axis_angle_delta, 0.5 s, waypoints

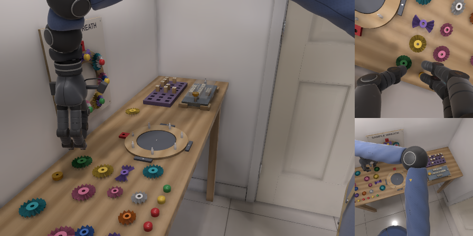R 787 168 107, 2 2 -100, -59 81 0, 29, tips 0 -27 177, 15 25 178, -15 25 178. Base. Camera 218 540 478, 51 -74 -45, -83 -56 0

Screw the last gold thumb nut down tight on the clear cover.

position: 2.7 6.1 -4.9; rotation: 0.09 -0.11 0.99 5.6; gripper: 3.0; thumb: 0.0 0.0 0.0; index: 0.0 0.0 0.0; middle: 0.0 0.0 0.0
